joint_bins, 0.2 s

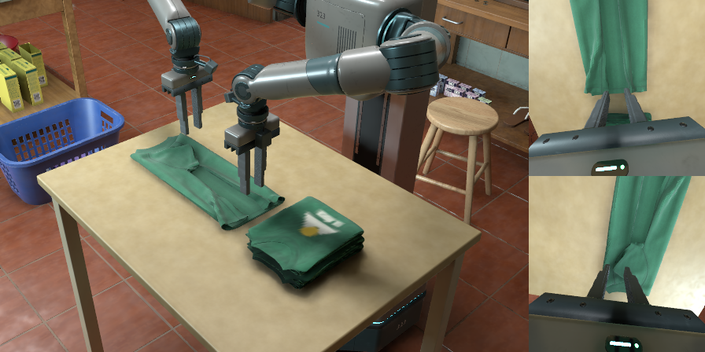R joints 114 32 -117 117 -76 69 -17, 521 -134 95, -1 0 -100, 100 8 -1, 34. L joints 113 34 -118 113 -79 69 -13, 555 164 83, 1 0 -100, -100 -9 -1, 35. Torso joints 591. Base. Camera 1311 1101 936, -53 -63 -57, -77 64 1

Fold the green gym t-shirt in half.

122 121 134 104 134 133 98 67 131 130 126 138 125 124 152 70 128 128 128 128
